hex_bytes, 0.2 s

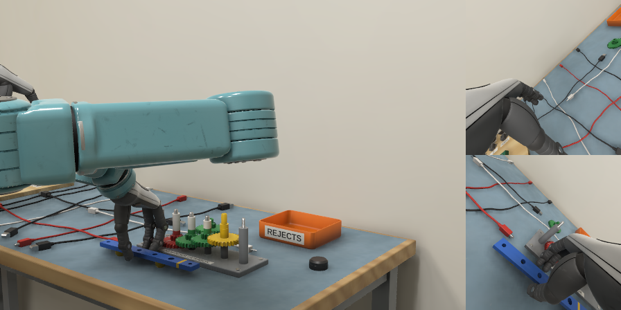R -166 353 1052, 0 100 1, 61 0 79, 33, tips 16 23 124, 24 71 125, 6 71 125. L -449 170 1288, 0 100 0, -62 0 -78, 96, tips 15 12 123, 21 -106 124, 4 -106 125. Base. Camera 375, 0 17 98, 100 1 0

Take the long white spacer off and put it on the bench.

7FE804746800800800AED7F68158008007F2800800800800800800800800800800000800800800800800800800800800800800800
